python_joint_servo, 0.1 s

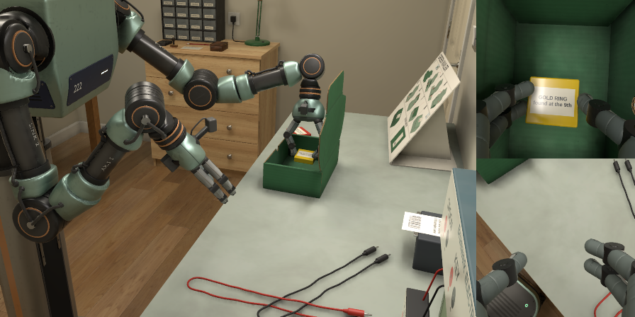R joints 3 2 139 26 -110 66, 447 -155 151, 46 37 -81, 64 -77 1, 60, tips 0 -39 145, 12 38 147, -12 38 147. L joints 43 10 65 29 -109 -10, 615 240 71, -2 -35 -94, -98 20 -6, 46, tips 0 31 145, 12 -30 146, -12 -36 147. Torso joints 732. Base. Camera 631 -1009 601, -15 90 -41, 99 16 0
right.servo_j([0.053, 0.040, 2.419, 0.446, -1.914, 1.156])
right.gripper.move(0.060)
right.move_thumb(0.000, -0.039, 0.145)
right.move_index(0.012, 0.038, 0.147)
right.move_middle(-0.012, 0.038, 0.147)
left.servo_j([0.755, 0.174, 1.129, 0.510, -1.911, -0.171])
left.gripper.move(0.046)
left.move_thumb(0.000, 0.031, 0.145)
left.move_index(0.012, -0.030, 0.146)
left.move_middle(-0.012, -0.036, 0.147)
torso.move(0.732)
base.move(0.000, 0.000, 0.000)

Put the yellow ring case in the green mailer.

right.servo_j([0.052, 0.042, 2.420, 0.448, -1.914, 1.158])
right.gripper.move(0.061)
right.move_thumb(0.000, -0.040, 0.145)
left.servo_j([0.726, 0.170, 1.083, 0.498, -1.837, -0.204])
left.gripper.move(0.032)
left.move_thumb(0.000, 0.018, 0.143)
left.move_index(0.012, -0.022, 0.145)
left.move_middle(-0.012, -0.023, 0.145)
